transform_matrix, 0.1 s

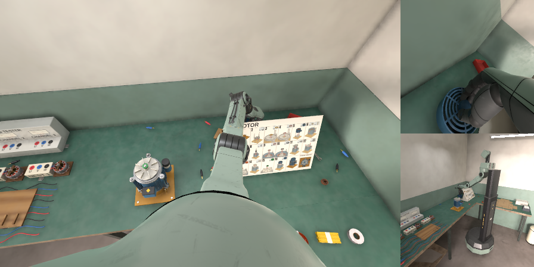R 810 -137 71, -1 2 -100, 47 -88 -2, 21, tips 19 29 149, 31 67 150, 8 72 149, -13 48 77. Base. Head 12 54. Camera 101 15 890, 57 12 -81, 20 -98 0
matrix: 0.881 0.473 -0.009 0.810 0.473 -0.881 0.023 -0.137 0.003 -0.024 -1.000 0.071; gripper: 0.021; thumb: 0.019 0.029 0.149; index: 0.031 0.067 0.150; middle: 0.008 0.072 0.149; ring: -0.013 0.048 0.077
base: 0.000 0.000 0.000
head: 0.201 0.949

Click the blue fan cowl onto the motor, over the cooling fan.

matrix: 0.881 0.474 -0.013 0.809 0.474 -0.880 0.026 -0.137 0.000 -0.029 -1.000 0.071; gripper: 0.006; thumb: 0.020 0.045 0.146; index: 0.029 0.059 0.147; middle: 0.007 0.064 0.146; ring: -0.013 0.048 0.074
head: 0.199 0.949
